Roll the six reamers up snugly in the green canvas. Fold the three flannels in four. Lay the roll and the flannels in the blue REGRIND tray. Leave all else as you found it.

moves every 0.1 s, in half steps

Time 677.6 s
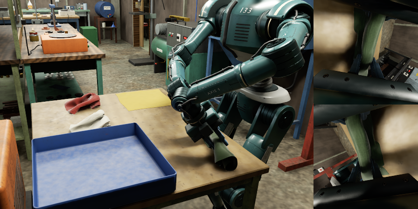C522 R554623483564577504423564496027e526571554 L557623455564577504577436505027e581542430

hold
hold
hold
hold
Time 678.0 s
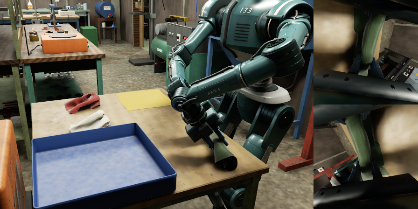C522 R554623483564577504423564496027e526571554 L557623455564577504577436505027e581542430

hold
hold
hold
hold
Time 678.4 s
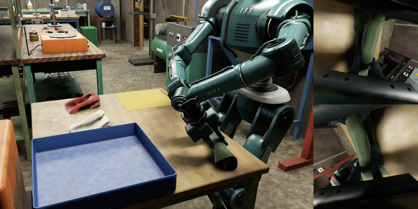C522 R554623483564577504423564496027e526571554 L557623455564577504577436505027e581542430

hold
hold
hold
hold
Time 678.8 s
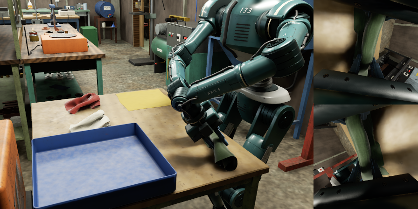C522 R554623483564577504423564496027e526571554 L557623455564577504577436505027e581542430

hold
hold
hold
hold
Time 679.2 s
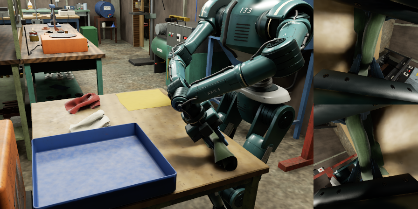C522 R554623483564577504423564496027e526571554 L557623455564577504577436505027e581542430

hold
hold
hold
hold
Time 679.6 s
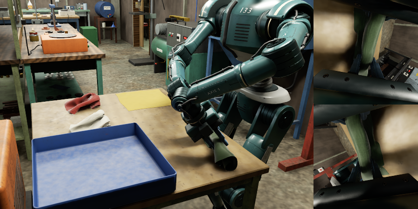C522 R554623483564577504423564496027e526571554 L557623455564577504577436505027e581542430

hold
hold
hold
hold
